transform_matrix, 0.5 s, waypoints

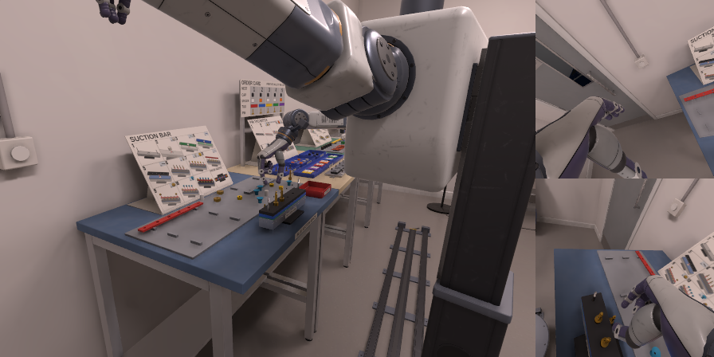R 455 -78 988, -20 13 -97, 53 85 0, 16, tips 15 25 124, 15 68 126, 6 43 74, -10 40 66, -22 39 59. L 353 353 1378, 0 0 -100, -88 -48 0, 96, tips 15 12 123, 21 -106 124, 4 -106 125, -13 -107 122, -28 -104 102. Base. Camera -115 624 1257, 62 -74 -28, -77 -64 1
right matrix: -0.822 0.532 -0.205 0.455 0.516 0.847 0.130 -0.078 0.242 0.001 -0.970 0.988; gripper: 0.016; thumb: 0.015 0.025 0.124; index: 0.015 0.068 0.126; middle: 0.006 0.043 0.074; ring: -0.010 0.040 0.066; little: -0.022 0.039 0.059
left matrix: 0.479 -0.878 0.002 0.353 -0.878 -0.479 -0.001 0.353 0.002 -0.001 -1.000 1.378; gripper: 0.096; thumb: 0.015 0.012 0.123; index: 0.021 -0.106 0.124; middle: 0.004 -0.106 0.125; ring: -0.013 -0.107 0.122; little: -0.028 -0.104 0.102
base: 0.000 0.000 0.000

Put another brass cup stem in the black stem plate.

right matrix: -0.961 0.124 -0.246 0.463 0.120 0.992 0.031 -0.067 0.248 0.000 -0.969 0.975; gripper: 0.015; ring: -0.010 0.040 0.065; little: -0.021 0.039 0.059
